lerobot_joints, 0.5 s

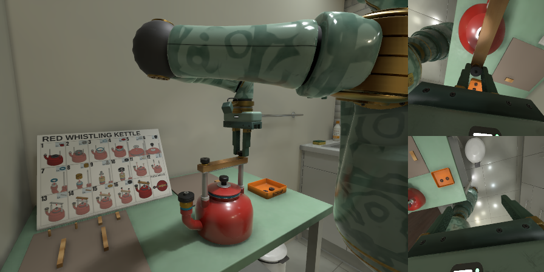R joints 164 51 -138 110 -86 108 -172, 381 -297 410, 3 1 -100, -1 -100 -1, 110. L joints 105 47 -97 127 -117 104 142, 363 173 222, 0 0 -100, 99 10 0, 24. Torso joints 389. Base. Camera -42 570 345, 83 -54 -13, -54 -84 0
{"right_j1.pos": 164.0, "right_j2.pos": 51.1, "right_j3.pos": -138.0, "right_j4.pos": 110.4, "right_j5.pos": -86.5, "right_j6.pos": 108.0, "right_j7.pos": -172.5, "right_grip.pos": 100, "left_j1.pos": 105.2, "left_j2.pos": 47.2, "left_j3.pos": -97.5, "left_j4.pos": 126.9, "left_j5.pos": -116.6, "left_j6.pos": 103.7, "left_j7.pos": 142.4, "left_grip.pos": 22, "t1.pos": 388.8, "forward.pos": 0.0, "left.pos": 0.0, "turn_left.pos": 0.0}

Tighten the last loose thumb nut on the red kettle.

{"right_j1.pos": 164.1, "right_j2.pos": 51.1, "right_j3.pos": -138.0, "right_j4.pos": 110.4, "right_j5.pos": -86.4, "right_j6.pos": 108.1, "right_j7.pos": -172.5, "right_grip.pos": 100, "left_j1.pos": 109.5, "left_j2.pos": 46.6, "left_j3.pos": -102.5, "left_j4.pos": 126.7, "left_j5.pos": -112.7, "left_j6.pos": 99.4, "left_j7.pos": 85.7, "left_grip.pos": 18, "t1.pos": 388.8, "forward.pos": 0.0, "left.pos": 0.0, "turn_left.pos": 0.0}
